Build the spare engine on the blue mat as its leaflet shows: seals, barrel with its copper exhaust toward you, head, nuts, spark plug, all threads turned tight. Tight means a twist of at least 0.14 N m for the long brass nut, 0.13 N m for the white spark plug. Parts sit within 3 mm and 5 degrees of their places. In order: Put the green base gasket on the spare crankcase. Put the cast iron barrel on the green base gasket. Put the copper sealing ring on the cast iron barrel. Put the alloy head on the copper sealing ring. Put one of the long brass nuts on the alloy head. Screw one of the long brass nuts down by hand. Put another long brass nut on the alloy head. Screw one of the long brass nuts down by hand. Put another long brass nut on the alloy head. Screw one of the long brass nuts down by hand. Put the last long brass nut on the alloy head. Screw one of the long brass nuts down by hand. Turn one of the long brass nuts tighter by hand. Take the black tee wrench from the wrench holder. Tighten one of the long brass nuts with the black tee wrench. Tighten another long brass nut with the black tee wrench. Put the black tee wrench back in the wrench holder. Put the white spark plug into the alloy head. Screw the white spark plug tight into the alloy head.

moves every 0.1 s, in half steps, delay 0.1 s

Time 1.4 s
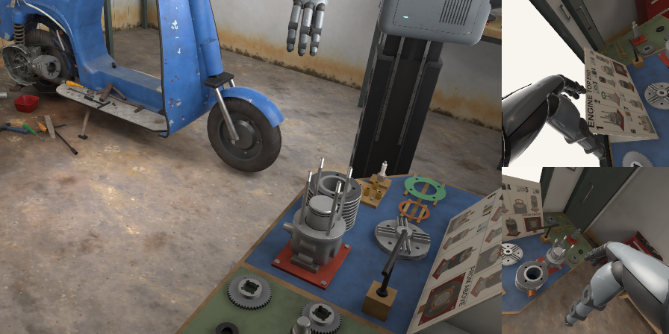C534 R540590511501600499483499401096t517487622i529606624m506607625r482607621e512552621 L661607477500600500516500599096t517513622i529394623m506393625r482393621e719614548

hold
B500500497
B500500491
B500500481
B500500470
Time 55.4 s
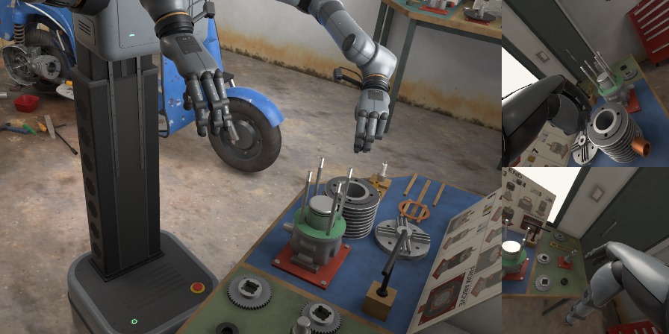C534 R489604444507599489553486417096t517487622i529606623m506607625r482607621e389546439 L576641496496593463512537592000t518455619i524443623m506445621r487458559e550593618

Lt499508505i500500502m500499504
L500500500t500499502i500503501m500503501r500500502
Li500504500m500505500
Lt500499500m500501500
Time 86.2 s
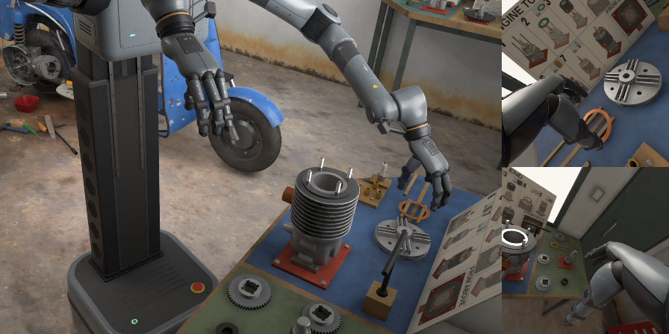C534 R490604445508599489554486417096t517487622i529606623m506607625r482607621e389546439 L619675498498600495433502574082t516503624i528404625m506404625r487460567e555607592

hold
L500500500
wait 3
L500500500
L502502499
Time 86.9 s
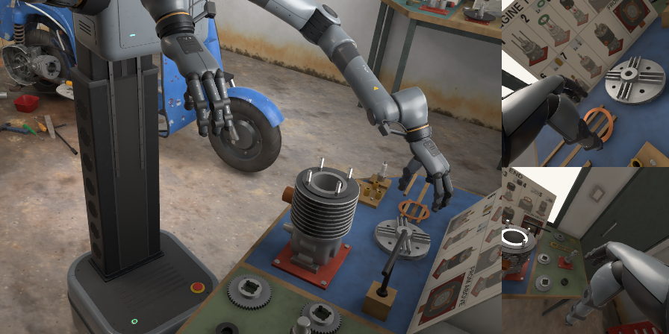C534 R490604445508599489554486417096t517487622i529606623m506607625r482607621e389546439 L619675498499600496432502573082t516503624i528404625m506404625r487460567e555607591

hold
L502502499
hold
hold
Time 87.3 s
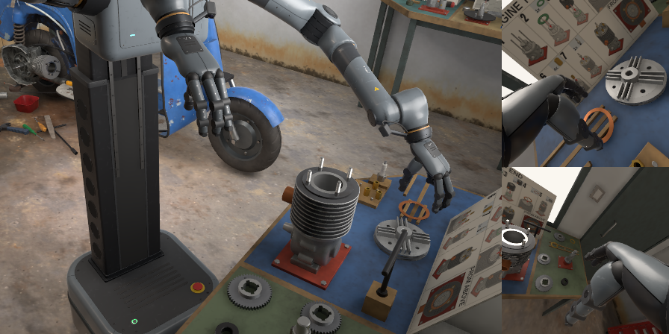C534 R490604445508599489554486417096t517487622i529606623m506607625r482607621e389546439 L620676498499600496432502573082t516503624i528404625m506404625r487460567e555607591

L498510504
L496522505
L498536507
L498540507
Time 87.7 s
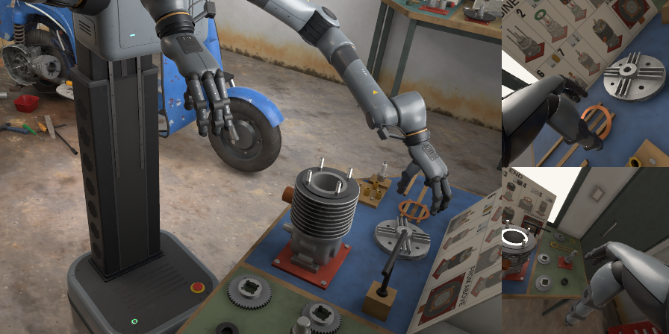C534 R489604445508599489554486417096t517487622i529606623m506607625r482607621e389546439 L619680499498600496432502573082t516503624i528404625m506404625r487460567e554609590

L499534506
L498522501
hold
L498502501501500502500
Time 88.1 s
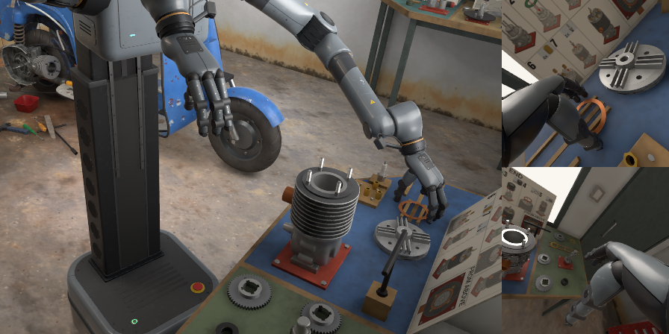C534 R490604445508599489554486417096t517487622i529606623m506607625r482607621e389546439 L619685499499600496432502573082t516503624i528404625m506404625r487460567e553611589

R500500500
hold
hold
L502502499
L500506500
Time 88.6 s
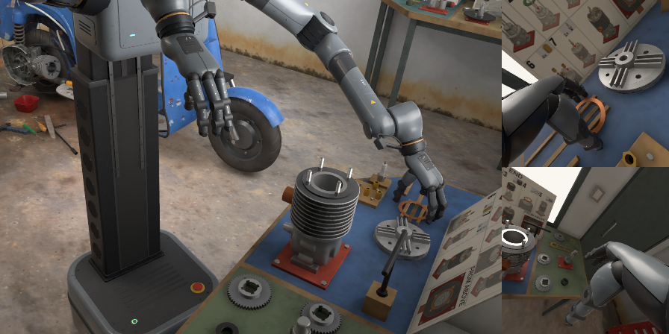C534 R490604445508599489554486417096t517487622i529606623m506607625r482607621e390546439 L619686500498600496432501573082t516503624i528404625m506404625r487460567e553611589

L499506498
hold
hold
L500504500t500499500i500503500m500503500
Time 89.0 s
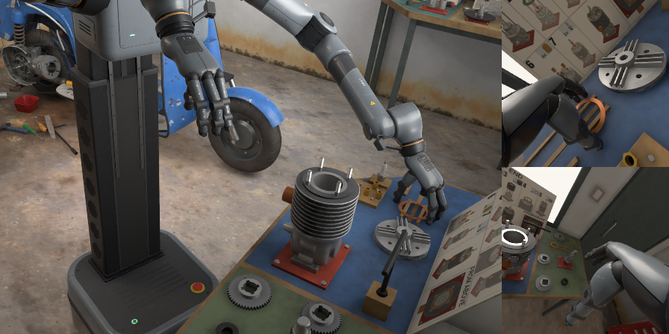C534 R489604445508599489554486417096t517487622i529606623m506607625r482607621e390546439 L619686499498600496432502573080t516502624i528406625m506404624r487460567e553612588

Lt500497500i500505500m500505500
L498504501m500506501
Lt500497500i500505500
Lt500497500i500505500m500505500
Lt500497500i500505500m500505500
L498504501t500502500i500499500m500505500
Li500499500m500505500
Lm500505500
Lt500501500m500505500
